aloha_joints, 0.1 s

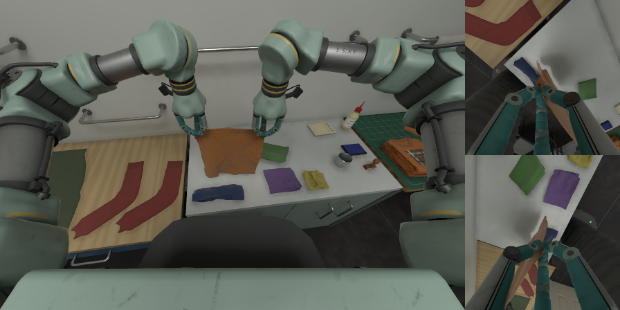R joints 102 29 -89 109 -121 114 46, 471 -101 746, 9 -1 -100, -99 5 -9, 0, tips 0 -8 148, 5 4 147, -5 4 148. L joints 95 30 -79 107 137 -125 -62, 478 115 745, 8 -1 -100, 100 -4 8, 0, tips 0 7 148, 5 -6 148, -7 -5 148. Torso joints 466. Base. Head 0 52. Camera 103 0 1094, 62 0 -79, 0 -100 0
[1.653, 0.532, -1.377, 1.876, 2.390, -2.173, -1.075, 0.00, 0.000, 0.007, 0.148, 0.005, -0.006, 0.148, -0.007, -0.005, 0.148, 1.780, 0.505, -1.546, 1.897, -2.105, 1.982, 0.796, 0.00, 0.000, -0.008, 0.148, 0.005, 0.004, 0.147, -0.005, 0.004, 0.148, 0.466, 0.000, 0.000, 0.000, -0.002, 0.902]

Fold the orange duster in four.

[1.653, 0.530, -1.376, 1.864, 2.381, -2.175, -1.076, 0.15, 0.000, -0.014, 0.136, -0.018, 0.011, 0.130, 0.017, 0.010, 0.130, 1.780, 0.503, -1.549, 1.886, -2.112, 1.976, 0.789, 0.14, 0.000, 0.012, 0.135, -0.017, -0.009, 0.130, 0.019, -0.011, 0.130, 0.466, 0.000, 0.000, 0.000, -0.003, 0.902]
